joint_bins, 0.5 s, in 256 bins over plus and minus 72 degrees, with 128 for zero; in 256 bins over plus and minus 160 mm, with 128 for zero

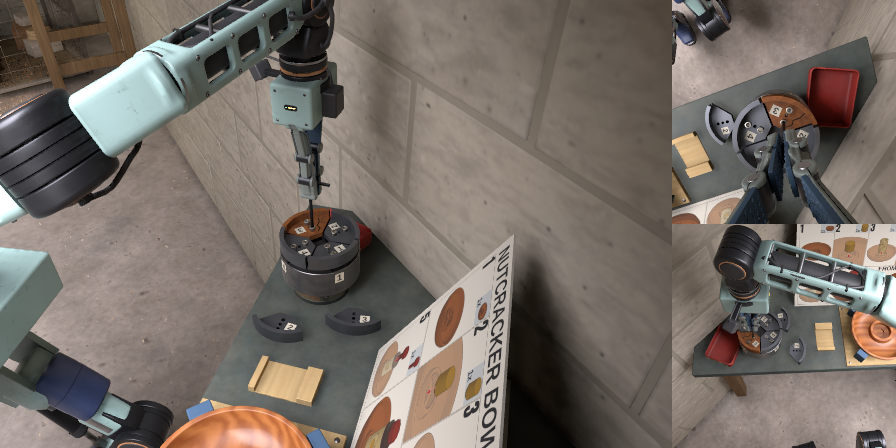R joints 13 60 90 77 -61 96 -102, 511 269 191, 1 0 -100, 21 98 0, 4. Torso joints 243. Base. Camera 670 -415 674, -14 77 -62, 99 16 -1

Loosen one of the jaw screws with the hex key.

127 133 136 127 121 134 56 0 128 128 128 128
